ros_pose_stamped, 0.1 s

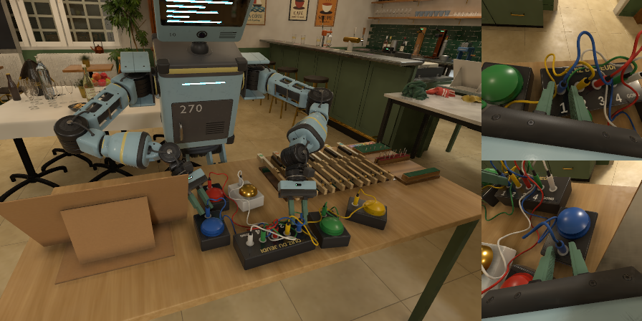R 533 -89 70, 61 39 -69, 51 -86 -3, 26. L 678 169 71, 67 -21 -71, -30 -95 0, 26. Base. Camera 1207 -208 602, -84 29 -47, 32 95 2
right_pose: {position: {x: 0.5325, y: -0.0892, z: 0.0702}, orientation: {x: -0.888, y: -0.239, z: -0.375, w: 0.117}}
right_gripper: {position: 0.0261}
left_pose: {position: {x: 0.6775, y: 0.1687, z: 0.0714}, orientation: {x: 0.914, y: -0.139, z: 0.377, w: 0.059}}
left_gripper: {position: 0.0262}
base: {forward: 0.0000, left: 0.0000, turn_left: 0.000}

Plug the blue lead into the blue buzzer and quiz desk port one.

right_pose: {position: {x: 0.5181, y: -0.0986, z: 0.0872}, orientation: {x: -0.888, y: -0.239, z: -0.375, w: 0.117}}
left_pose: {position: {x: 0.6607, y: 0.1744, z: 0.0893}, orientation: {x: 0.914, y: -0.138, z: 0.378, w: 0.060}}
base: {forward: 0.0001, left: 0.0001, turn_left: 0.000}
